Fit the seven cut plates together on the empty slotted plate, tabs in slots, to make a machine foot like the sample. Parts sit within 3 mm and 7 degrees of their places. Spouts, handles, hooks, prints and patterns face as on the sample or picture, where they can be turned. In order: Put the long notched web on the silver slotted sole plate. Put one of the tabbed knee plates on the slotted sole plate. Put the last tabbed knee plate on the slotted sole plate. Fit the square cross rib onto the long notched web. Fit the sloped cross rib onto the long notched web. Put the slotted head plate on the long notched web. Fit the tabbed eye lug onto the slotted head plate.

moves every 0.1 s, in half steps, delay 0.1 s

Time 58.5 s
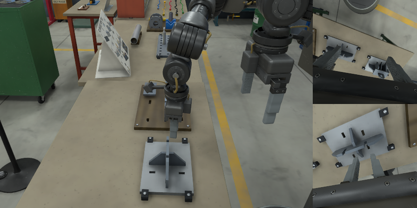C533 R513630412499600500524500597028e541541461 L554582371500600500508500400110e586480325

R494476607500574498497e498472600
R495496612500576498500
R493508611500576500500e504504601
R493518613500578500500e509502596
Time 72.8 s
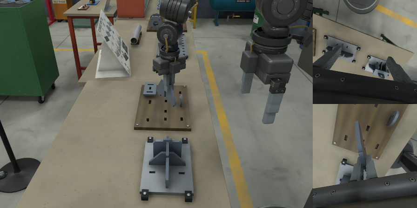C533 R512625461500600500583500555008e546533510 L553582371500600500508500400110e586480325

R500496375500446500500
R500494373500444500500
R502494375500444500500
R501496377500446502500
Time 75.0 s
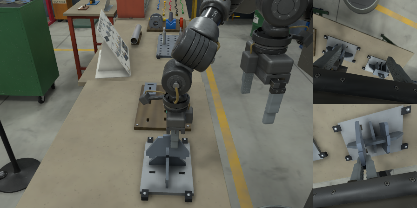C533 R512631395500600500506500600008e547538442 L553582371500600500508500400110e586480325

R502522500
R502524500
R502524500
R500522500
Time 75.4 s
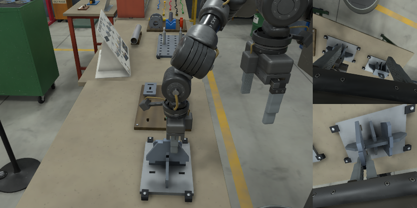C533 R512636395500600500506500600008e546541441 L553582371500600500508500400110e586480325

R500522500
R500520500
R502522500e498526500
R500522500
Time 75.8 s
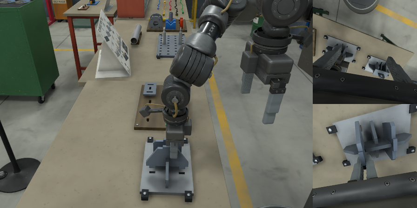C533 R512642395500600500506500600008e546547441 L553582371500600500508500400110e586480325

R500520500
R500518500
R500516500
R502514500
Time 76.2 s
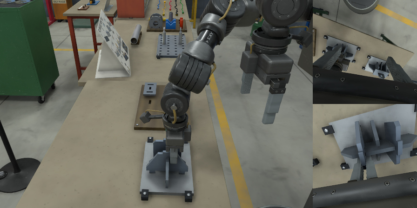C533 R512646395500600500506500600008e546550440 L553582371500600500508500400110e586480325

R502510500
R500504500
hold
hold
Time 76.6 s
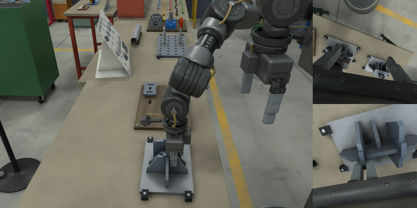C533 R512649395500600500506500600008e547552440 L554582371500600500508500400110e586480325

R500502500500500500518
hold
hold
hold
hold
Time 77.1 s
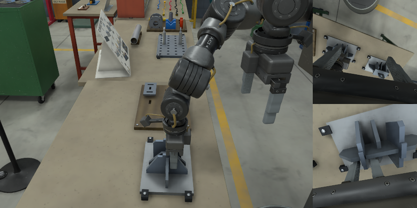C533 R512649395500600500506500600026e547553439 L554582371500600500508500400110e586480325

hold
hold
hold
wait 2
R500484500
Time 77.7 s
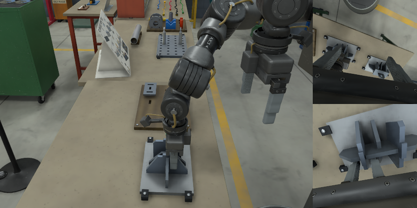C533 R512649395500600500506500600026e547553440 L554582371500600500508500400110e586480325

R502466502
R500444508500504500500
R497430522500508500500
R492432552500514500500
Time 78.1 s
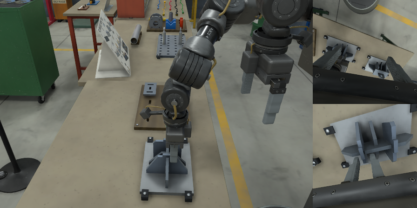C533 R512641396500600500508500600026e546548442 L554582371500600500508500400110e586480325

R489448584500522500540
R485468609500534498540
R482486623500540498540
R481502627500546500537
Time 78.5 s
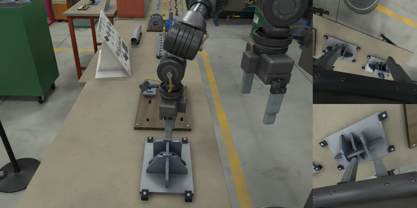C533 R510631414500600500526500596044e541539459 L554582371500600500508500400110e586480325

R483510629500548500500e492506615
R485516628500550498500e500506609
R484518626500550498500
R484520626500550500500
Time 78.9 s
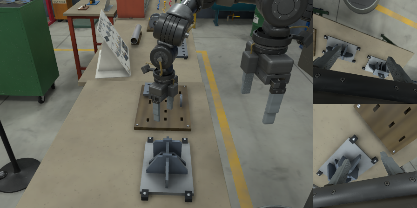C533 R506633440500600500558500582074e539540483 L554582371500600500508500400110e586480325

R483522629500550500500
R481520627500550500500
R481518627500550500500
R483520627500550500500
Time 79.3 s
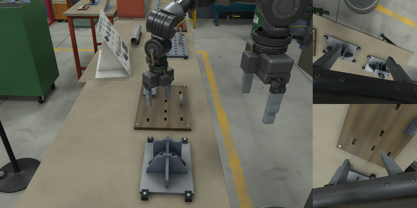C533 R502638467500600500583500556074e542544503 L553582371500600500508500400110e586480325

R482520625500550500500e524514565
R482520625502550500500
R482520625502548500500
R484524624500542500500
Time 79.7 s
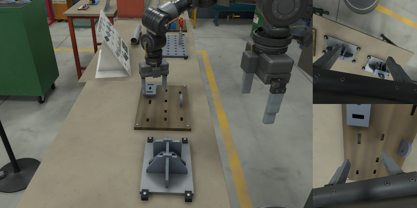C533 R498642493500600500597500522074e547547518 L554582371500600500508500400110e586480325

R483526619500536500500
R485526601500528500500
R488526579502520500500
R493526550502512500500
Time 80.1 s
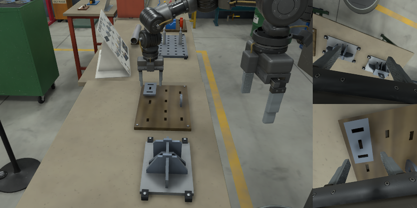C533 R495647516501600499600499498074e550553524 L554582371500600500508500400110e586480325

R496522526
R498512510
R500504502
hold
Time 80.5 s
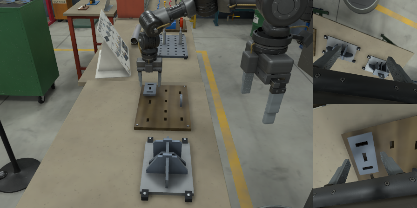C533 R494651522501600500600499495074e550556524 L554582371500600500508500400110e586480325

hold
hold
R500504500
R500510500
R500516500
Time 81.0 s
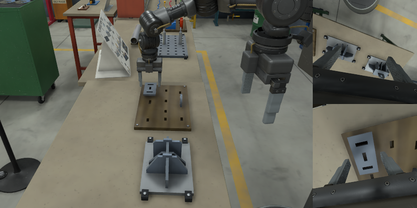C533 R494651521500600500600500495074e550557524 L554582371500600500508500400110e586480325

R500518500
R500516500
R500512500
R500506500
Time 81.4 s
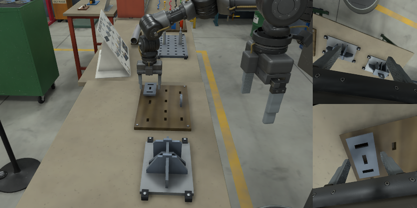C533 R494655521500600500600500495074e550559523 L554582371500600500508500400110e586480325

hold
hold
R500500498500502502460
R500500498500502500460
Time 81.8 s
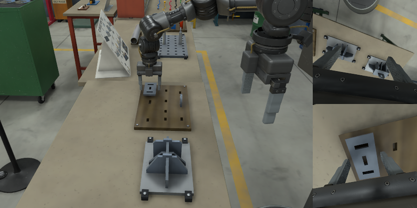C533 R494656521500600500600500495074e550560522 L554582371500600500508500400110e586480325

R502500500500500500460
R502500500500500500460
R500500500500500500490
R500500500500500500490
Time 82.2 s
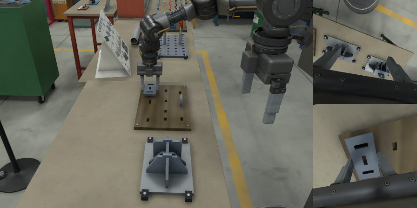C533 R494656521500600500600500494056e550560523 L554582371500600500508500400110e586480325

R500500500500500500490
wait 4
R501488496
R501474488
R502460464
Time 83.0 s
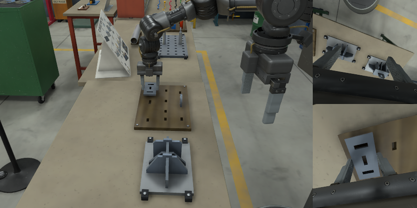C533 R494655521500600500600500494056e550559523 L553582371500600500508500400110e586480325

R508454436e498460502
R513452407
R513458388
R515468380
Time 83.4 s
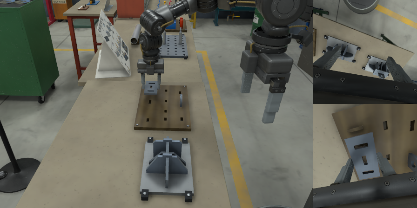C533 R496647507500600500600500494056e550553523 L553582371500600500508500400110e586480325

R516474376
R513478378
R515480378
R515480378e475476431
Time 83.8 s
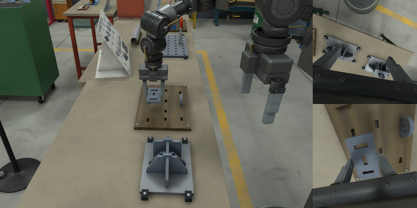C533 R498642481500600500600500494056e546551515 L553582371500600500508500400110e586480325

R515480378e476470425
R515480378e479482421
R517482379e482494416
R513480378e485482404
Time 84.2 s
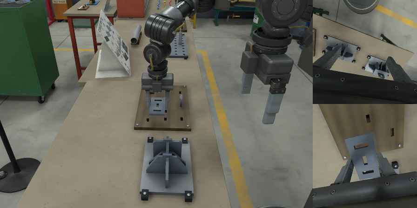C533 R502639456500600500600500494056e541547499 L553582371500600500508500400110e586480325

R513480378e490478401
R515484378e496488401
R517486379e500496400
R514484384
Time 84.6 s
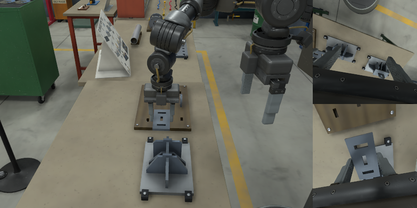C533 R505636431500600500600500494056e539545479 L553582371500600500508500400110e586481325

R513488388
R513498405
R509502422
R507508452
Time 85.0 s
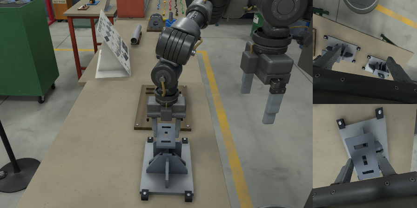C533 R507635409500600500600500494056e541546458 L553582371500600500508500400110e586480325

R504510474
R502506492
hold
hold
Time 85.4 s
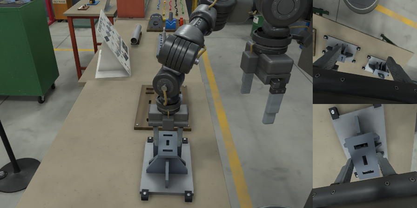C533 R508637404500600500600500494056e543548450 L553582371500600500508500400110e586480325

hold
hold
R500500500
R500504502
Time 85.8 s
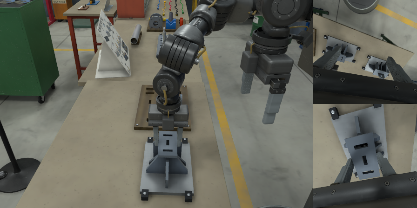C533 R508637404500600500600500494056e543548451 L553582371500600500508500400110e586480325

R500508502
R502508500
R502508500
R502506500
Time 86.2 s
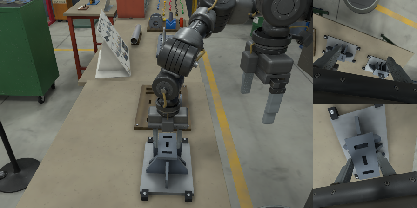C533 R508640404500600500600500494056e543550450 L553582371500600500508500400110e586480325

R500504500
R500504500
hold
hold
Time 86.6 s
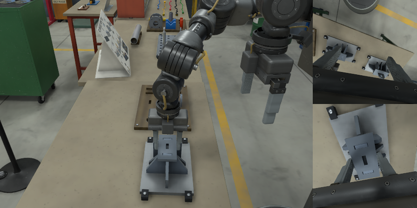C533 R508641404500600500600500494056e543551450 L553582371500600500508500400110e586480325

hold
hold
hold
R502502500500500500518
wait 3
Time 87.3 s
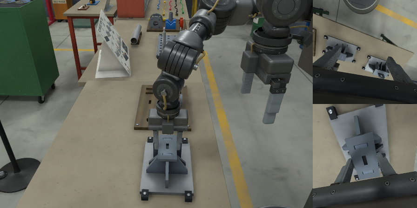C533 R508641404500600500600500494056e543551450 L554582371500600500508500400110e586480325

hold
hold
hold
hold
R500486502
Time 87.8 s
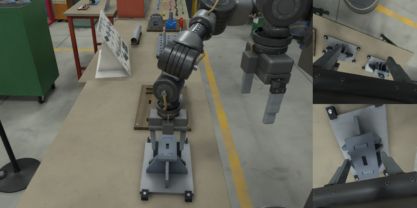C533 R508642404500600500600500494074e543551450 L554582371500600500508500400110e586480325

R501472506
R506462528
R514460556
R519466588e484448605
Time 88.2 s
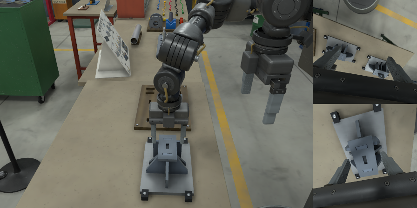C533 R509636408500600500600500494074e542548454 L554582371500600500508500400110e586480325

R522480610e490450619
R526492621e495472622
R528500619e501490621
R528508621e509494621
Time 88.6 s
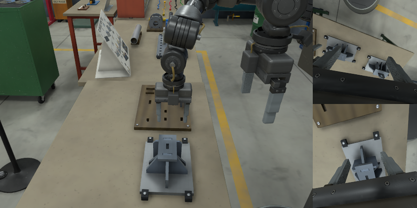C533 R514632430500600500600500494074e539539477 L554582371500600500508500400110e586480325

R528512621500500500460
R528512621500500500460
R526512619500500498460
R526514621500500498462
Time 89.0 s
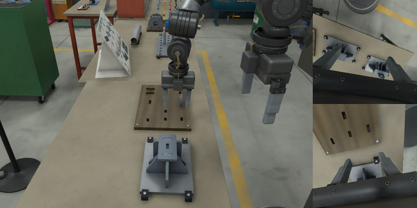C533 R519634455499600499600500494059e542539502 L554582371500600500508500400110e586480325

R526516619e543502602
R525518614e546502595
R523518606e546506584
R522520591
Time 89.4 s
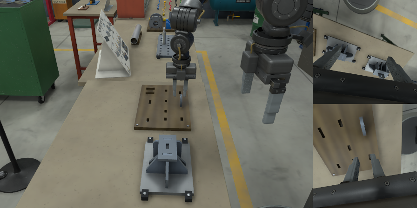C533 R524638479500600499600500494028e551540524 L554582371500600500508500400110e586480325

R517522571
R510524547
R505520524
R500512508
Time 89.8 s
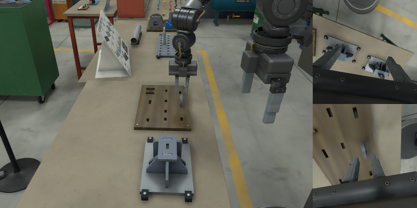C533 R527643493500600499600500494028e558543536 L554582371500600500508500400110e586480325

hold
hold
hold
R502514498
R500530498
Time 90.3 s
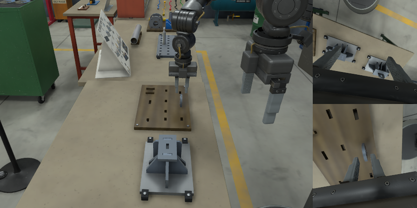C533 R527644493500600500600500494028e558544536 L554582371500600500508500400110e586480325

R500542500
R500544500
R500538500
R500524500
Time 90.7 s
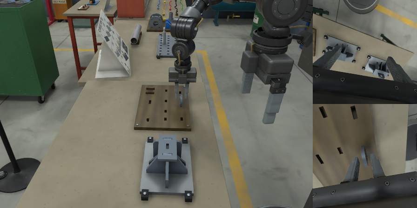C533 R527651493500600500600500494028e557549535 L553582371500600500508500400110e586480325

R500510500
hold
hold
R500500498500500500472
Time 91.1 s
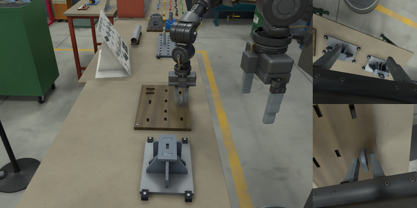C533 R527655493500600500600500494028e557551535 L554582371500600500508500400110e586480325

hold
R500500500
hold
hold
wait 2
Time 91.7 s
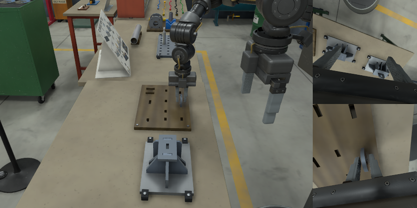C533 R527655493500600500600500494014e557551535 L554582371500600500508500400110e586480325

hold
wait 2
R500484500
R501468496e502474502
R496446481e494460488
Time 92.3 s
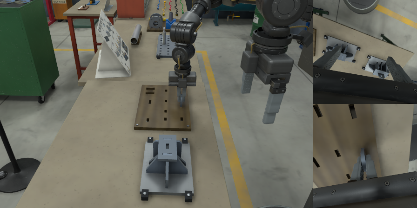C533 R527654493500600500600500494008e557551535 L553582371500600500508500400110e586480325

R492430461
R485430431
R479438403
R475454384
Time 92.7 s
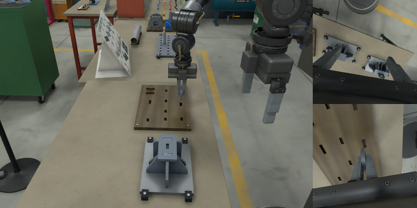C533 R526641486500600500600500494008e555543531 L554582371500600500508500400110e586481325

R472464379
R473476377e455482389
R475480375
R474482377
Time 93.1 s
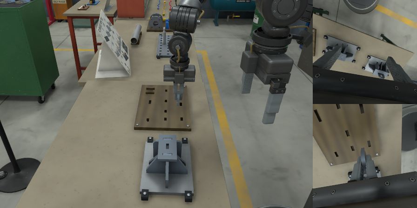C533 R520634461501600500600499494008e545538510 L553582371500600500508500400110e586480325

R474484377
R473486375
R473488377
R474490379
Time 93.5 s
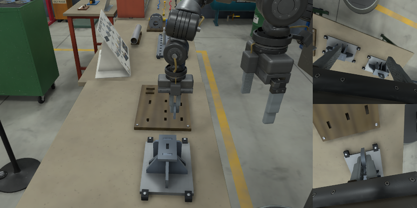C533 R515630435501600500600499494008e540538486 L554582371500600500508500400110e586480325

R475492384e508502373
R478498399
R481502420
R489510448
